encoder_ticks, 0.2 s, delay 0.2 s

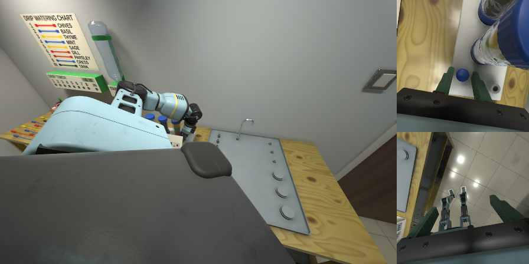R joints 105 39 -56 131 -71 116 -85, 325 -168 348, 0 0 -100, 0 -100 0, 110. L joints 69 89 -79 86 -102 76 -39, 284 681 56, -26 22 -94, 65 76 0, 38. Torso joints 461. Base. Head 66 39. Camera 114 78 609, 32 71 -63, 91 -41 0
3246,2493,1412,3534,1236,3363,1078,110,2837,3064,1147,3021,882,2909,1599,38,461,0,0,2048,2798,2495

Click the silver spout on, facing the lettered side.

3245,2493,1412,3535,1236,3362,1078,110,2853,3090,1172,3050,886,2950,1593,38,461,0,0,2048,2798,2495
